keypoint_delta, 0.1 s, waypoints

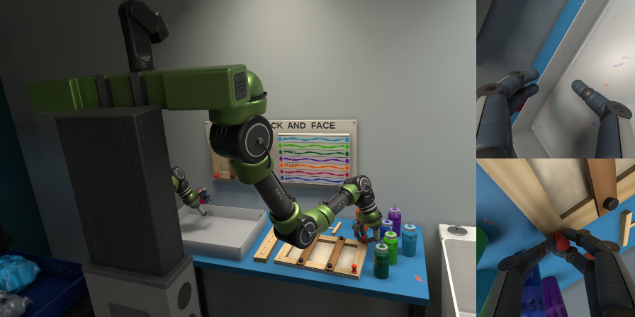R 416 766 1234, -2 95 32, -60 -26 75, 0, tips 0 -7 143, 12 18 148, -12 2 143. L -207 718 1555, 52 64 56, 14 59 -80, 46, tips 0 32 145, 12 -31 147, -12 -31 147. Base. Camera 805, -3 30 95, 100 10 0

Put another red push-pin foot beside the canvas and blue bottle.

R500489502506503492496499505t500491500i500507499m500511501 L500500500500498503501503496t500500500i500500499m500500499 B500499500
